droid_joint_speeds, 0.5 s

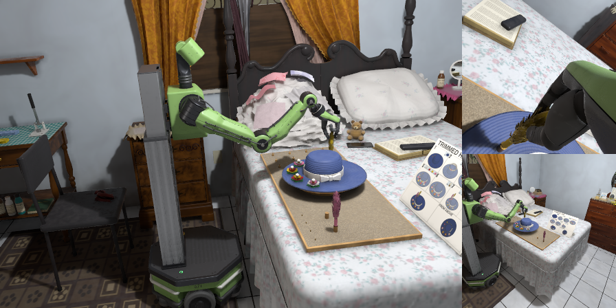R joints 55 2 79 -94 2, 705 -173 218, 5 0 -100, 100 -5 5, 5, tips 16 33 124, 16 62 125, 7 44 66, -10 41 57. Torso joints 534. Base. Camera 60 -1944 872, 9 93 -36, 99 -12 -7

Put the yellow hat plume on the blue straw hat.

[0.00, 0.00, 0.00, 0.00, 0.00, 0.90, -0.002, -0.022, 0.003, -0.002, 0.020, 0.003, 0.000, 0.000, 0.005, 0.000, -0.002, 0.002, 0.000, 0.000, 0.000, 0.000]
